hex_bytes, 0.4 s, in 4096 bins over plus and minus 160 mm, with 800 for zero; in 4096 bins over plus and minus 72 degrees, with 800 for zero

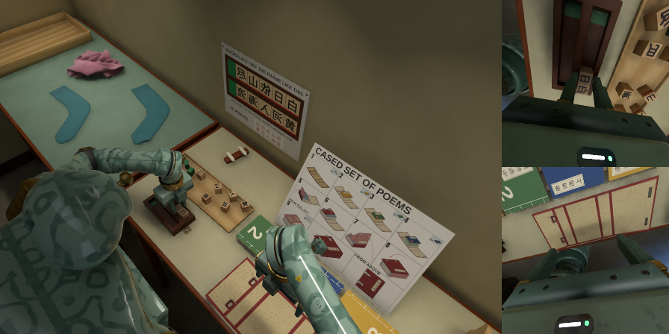R 69 779 290, -1 100 -1, 68 0 -73, 110. L -226 939 623, -1 100 0, 71 1 70, 29. Base. Camera 994, 1 77 64, 100 -1 0

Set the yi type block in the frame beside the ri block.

8008008008008008000008D787E6987FF80168DA98800800800
